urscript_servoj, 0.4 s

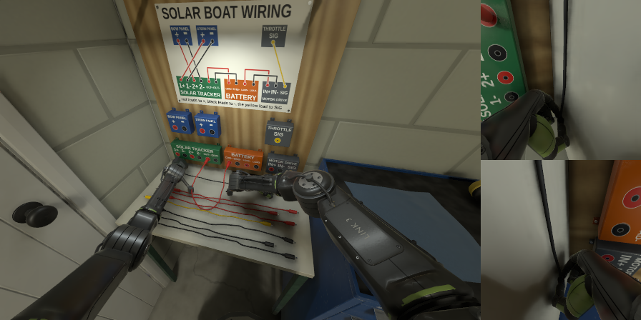R joints 77 -2 -119 48 49 -95 65, 575 -174 3, -26 -73 -63, 94 -34 0, 3, tips 17 34 106, 18 60 108, 7 43 74, -10 40 66, -21 40 59. L joints 48 10 -22 43 -15 -37 -19, 738 323 3, 36 69 -63, -89 46 0, 3, tips 17 -33 107, 18 -60 108, 7 -43 74, -10 -41 66, -21 -39 60. Torso joints 404. Base. Head -2 39. Camera 109 -2 584, 77 -3 -63, -3 -100 0
servoj([1.3464, -0.0312, -2.0825, 0.8450, 0.8514, -1.6532, 1.1344]) # right
rq_move(246) # right
set_thumb([0.017, 0.034, 0.106]) # right
set_index([0.018, 0.060, 0.108]) # right
set_middle([0.007, 0.043, 0.074]) # right
set_ring([-0.010, 0.040, 0.066]) # right
set_little([-0.021, 0.040, 0.059]) # right
servoj([0.8452, 0.1832, -0.3802, 0.7473, -0.2627, -0.6405, -0.3301]) # left
rq_move(247) # left
set_thumb([0.017, -0.033, 0.107]) # left
set_index([0.018, -0.060, 0.108]) # left
set_middle([0.007, -0.043, 0.074]) # left
set_ring([-0.010, -0.041, 0.066]) # left
set_little([-0.021, -0.039, 0.060]) # left
set_torso([0.404])
set_base([0.000, 0.000, 0.0000])
set_head([-0.0336, 0.6818])

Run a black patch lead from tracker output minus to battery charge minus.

servoj([1.3414, -0.0323, -2.0839, 0.8436, 0.8548, -1.6512, 1.1315]) # right
rq_move(255) # right
set_thumb([0.019, 0.041, 0.102]) # right
set_index([0.020, 0.052, 0.104]) # right
set_middle([0.007, 0.043, 0.071]) # right
set_ring([-0.010, 0.040, 0.063]) # right
set_little([-0.021, 0.040, 0.057]) # right
servoj([0.8428, 0.1845, -0.3808, 0.7413, -0.2633, -0.6411, -0.3300]) # left
rq_move(255) # left
set_thumb([0.018, -0.040, 0.102]) # left
set_index([0.020, -0.051, 0.103]) # left
set_middle([0.007, -0.043, 0.069]) # left
set_ring([-0.010, -0.041, 0.062]) # left
set_little([-0.020, -0.039, 0.056]) # left
set_base([0.000, 0.000, 0.0003])
set_head([-0.0325, 0.6807])
